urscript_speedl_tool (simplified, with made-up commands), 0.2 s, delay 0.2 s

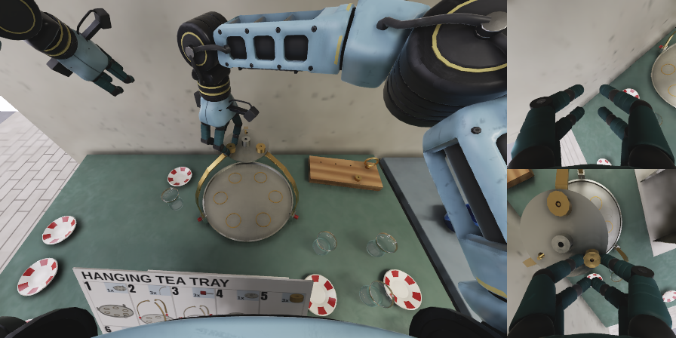R -72 333 340, 0 100 0, -46 0 -89, 18, tips 18 -16 131, 19 18 131, -19 5 127, -19 -7 127. L -326 224 450, 0 77 64, 71 45 -54, 21, tips 19 18 131, 19 -18 131, -19 -18 131, -19 18 131. Base. Head 0 52. Camera 633, 0 79 61, 100 0 0

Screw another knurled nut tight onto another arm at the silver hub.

right: speedl(in_tool([0.008, 0.038, 0.003, 0.01, 0.00, -2.15]), a=5)
right: rq_move(184)
right: set_thumb([0.000, -0.021, -0.001])
right: set_index([0.000, 0.019, 0.001])
right: set_middle([0.000, 0.046, 0.013])
right: set_ring([0.000, -0.036, 0.012])
left: speedl(in_tool([0.000, 0.000, 0.000, 0.00, 0.00, 0.00]), a=5)
left: rq_move(208)
left: set_thumb([0.000, 0.000, 0.000])
left: set_index([0.000, 0.000, 0.000])
left: set_middle([0.000, 0.000, 0.000])
left: set_ring([0.000, 0.000, 0.000])
set_base([0.000, 0.000, 0.00])
set_head([0.00, 0.00])
